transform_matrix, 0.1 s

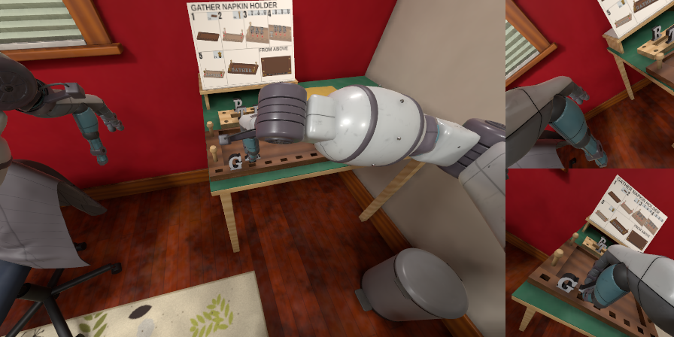R 647 -105 84, 11 0 -99, 99 -1 11, 9, tips 22 43 153, 29 73 155, 6 73 154. L 730 279 135, 0 0 -100, -100 0 0, 119, tips 22 14 152, 30 -130 154, 6 -130 154. Base. Camera 256 -18 459, 65 -15 -75, -23 -97 0
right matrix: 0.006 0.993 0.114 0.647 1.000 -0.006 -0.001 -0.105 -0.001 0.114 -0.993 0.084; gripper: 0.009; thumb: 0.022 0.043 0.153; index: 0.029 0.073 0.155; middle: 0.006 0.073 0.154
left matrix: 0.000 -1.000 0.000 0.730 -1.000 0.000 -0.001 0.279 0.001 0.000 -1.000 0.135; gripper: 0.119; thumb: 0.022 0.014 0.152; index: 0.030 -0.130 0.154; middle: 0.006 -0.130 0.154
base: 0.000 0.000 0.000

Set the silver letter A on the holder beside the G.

right matrix: 0.006 0.994 0.112 0.647 1.000 -0.005 -0.001 -0.105 -0.001 0.112 -0.994 0.081; gripper: 0.000; thumb: 0.023 0.052 0.151; index: 0.029 0.066 0.153; middle: 0.006 0.070 0.153
